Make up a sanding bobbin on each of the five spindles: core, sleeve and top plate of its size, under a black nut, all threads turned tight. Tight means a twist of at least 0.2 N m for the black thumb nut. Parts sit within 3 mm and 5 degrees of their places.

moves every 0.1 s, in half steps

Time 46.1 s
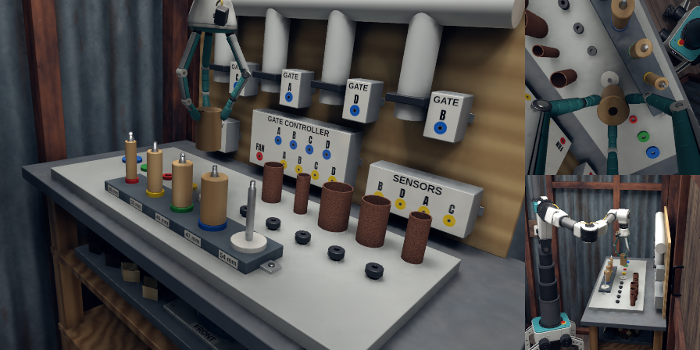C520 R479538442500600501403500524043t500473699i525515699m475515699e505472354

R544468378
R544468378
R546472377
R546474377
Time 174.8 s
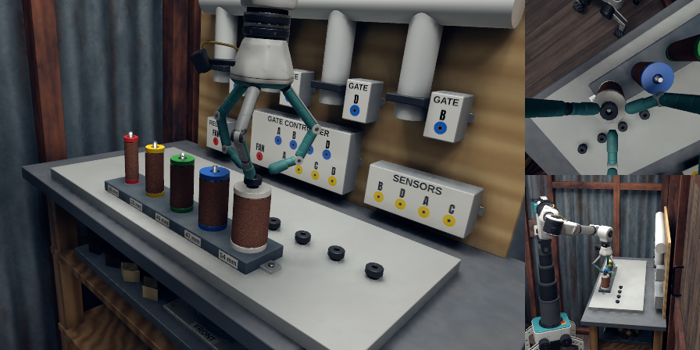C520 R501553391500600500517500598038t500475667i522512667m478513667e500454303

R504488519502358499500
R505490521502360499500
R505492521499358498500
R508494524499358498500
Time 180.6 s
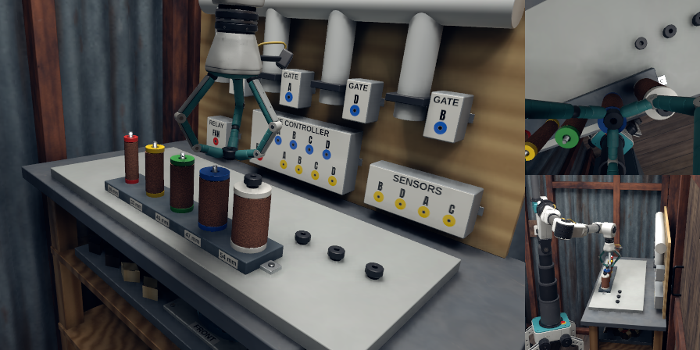C520 R489553405500600501498501400021t500485666i515509667m485509666e504461316

R467498485498438501500
R477502489498464501500
R488500494500484500500
hold
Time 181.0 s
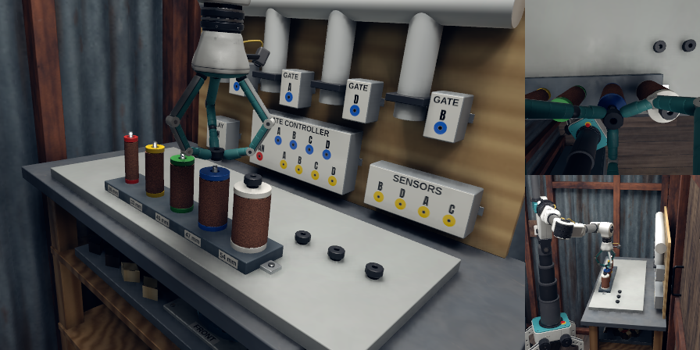C520 R485553403500600500526500403021t500485666i515509667m485509666e504460316

R496498498
R496498498500500500500
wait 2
R497502502
R497506502
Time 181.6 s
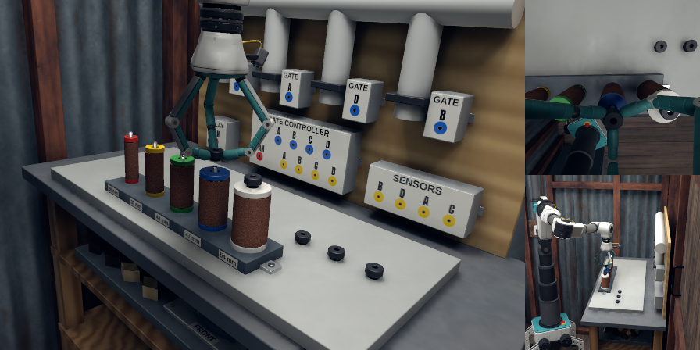C520 R485553403499600500527500404021t500485666i515509667m485509666e504460316

R497510502
R497512502
R497512500
R497512500
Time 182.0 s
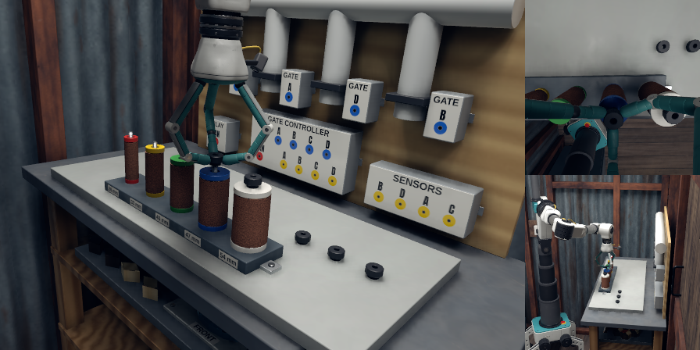C520 R485555404499600500527500404021t500485666i515509667m485509666e505461317

R497510500
R497506500500504500500
R496502498500522500500
R496498498500548500500t500504499m506495497
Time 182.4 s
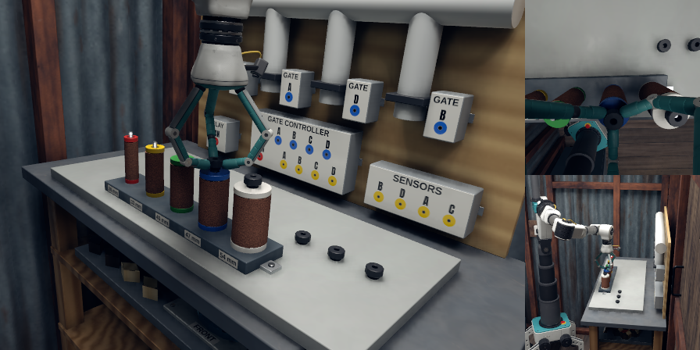C520 R485557404499600500524500403021t500485666i515509666m485510666e505461317

R498498497500586500500
R498498497500618500500
R498498497500640500500
R496500498499648498500
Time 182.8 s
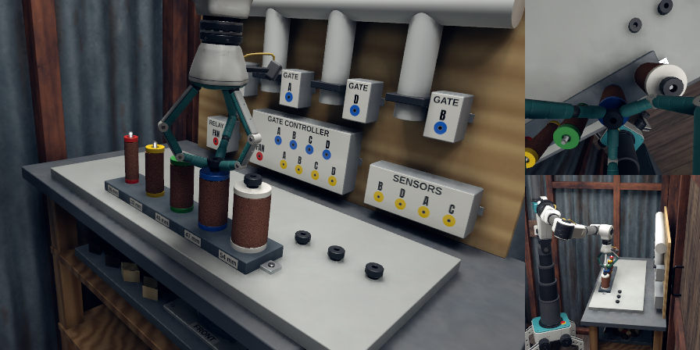C520 R485557403500600501467500406021t500484667i515508666m485509666e505461316

R496500498499650498500
R496500498500652500500
R496498498500652500500
R496498498500652500500
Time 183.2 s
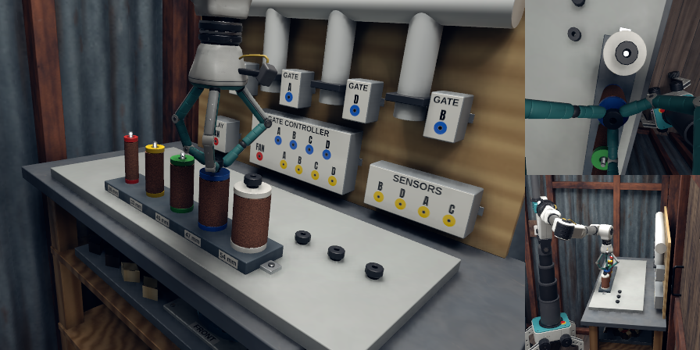C520 R485557403500600500407500464021t500484667i515508666m485509666e505461316

R496498498500650500500
R496498498500650500500
R496498498500652500500
R497498500500652500500
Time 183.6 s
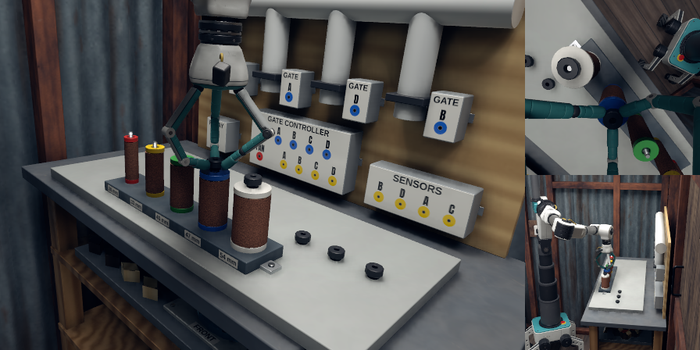C520 R485557403500600500412500548021t500484667i515508666m485509666e505461317

R497498500500652500500t500505497i493499497
R497498500500650500500
R497498500500650500500
R497498500500652500500
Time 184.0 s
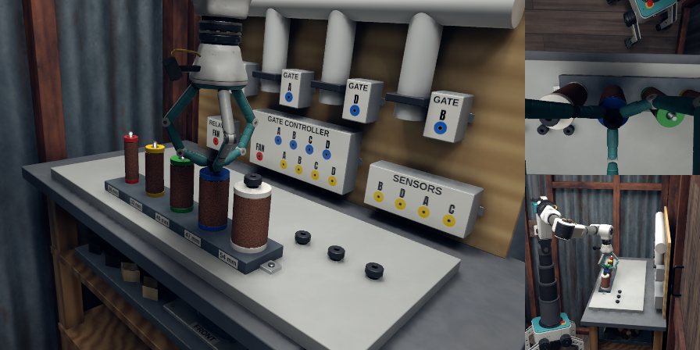C520 R485557403500600500469500595021t500484667i515508666m485509666e505461317

R498498501500652500500
R498498501500652500500
R498498501500650500500
R497498500500652500500
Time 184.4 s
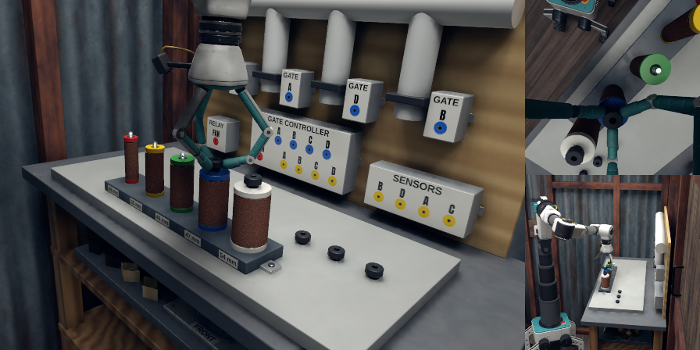C520 R485557403500600500553500585021t500484667i515508666m485509666e505461317

R499498498500652500500e498500494
R499498498500652500500
R499498498500650500500
R499498498500650500500
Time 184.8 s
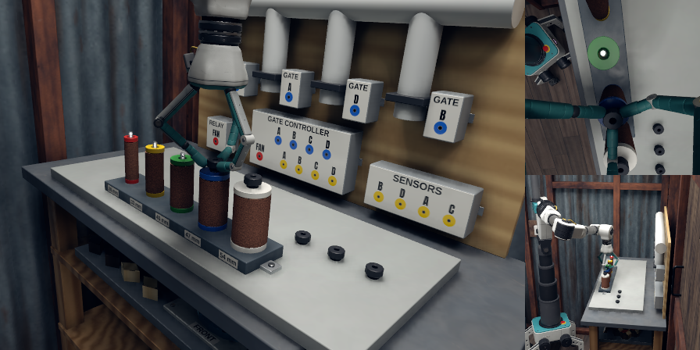C520 R485557403500600500600500504021t500484666i515508666m485509666e505462317

R499498498500652500500
R499498498500644500500
R499498498500604500500
hold
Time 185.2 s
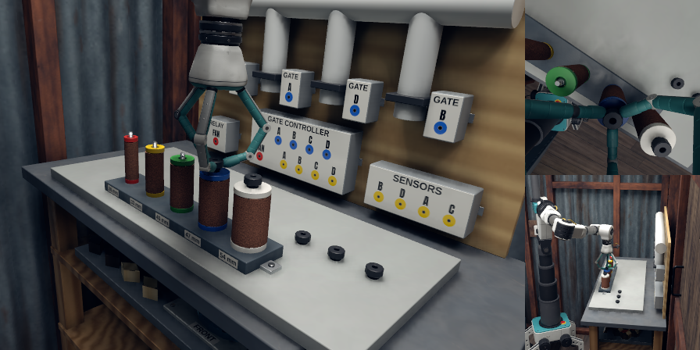C520 R485557403500600500572500431021t500484666i515508666m485509666e505461317

R498498497502520499500
hold
hold
hold
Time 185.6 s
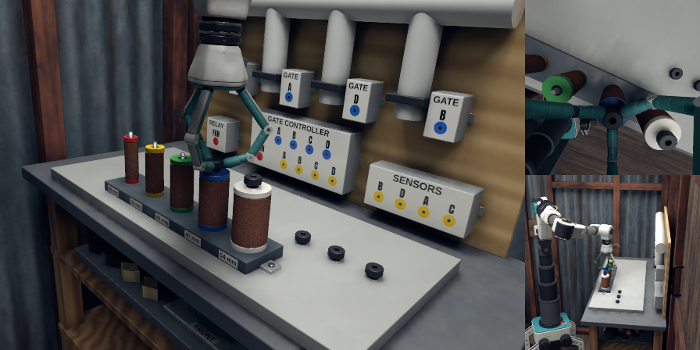C520 R485557403500600500566500425021t500484667i515508666m485508666e505461316

R498498497500498500500t500503499i497499499m503497499
R498498497500494500500t500500501i499500500m501500500
R499496498500476500500t500499500i501501500m499501500
R499498498500450500500t500499500i501501500m499501500
R497498500500412500500t500498499i502501500m498501500
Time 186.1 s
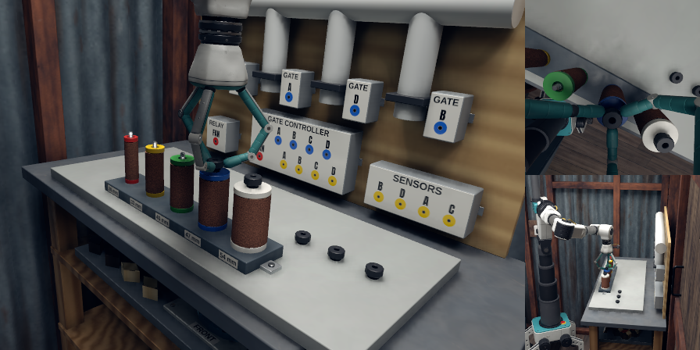C520 R485557403500600500574500433024t500482667i516509667m484509667e505461316

R496498498500380500500t500498500i502501500m498501500
R496496498500360500500t500497499i503502500m497502500
R496496498500354500500m498501500
R497496500500352500500t500498500m499501500
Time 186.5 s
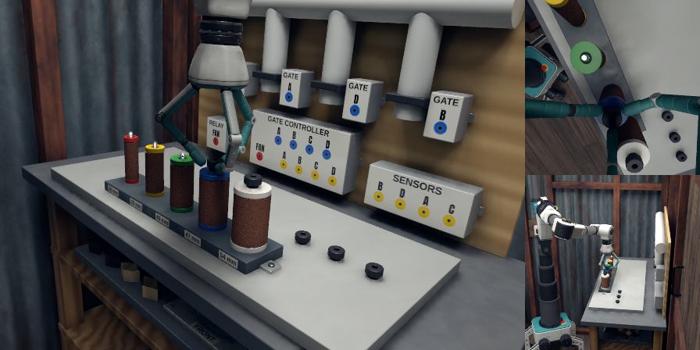C520 R485557403500600500600500499031t500479666i519511667m481511667e505461316

R497496500500350500500t500499501
R497496500500350500500t500499501
R497496500500350500500
R496498498500350500500
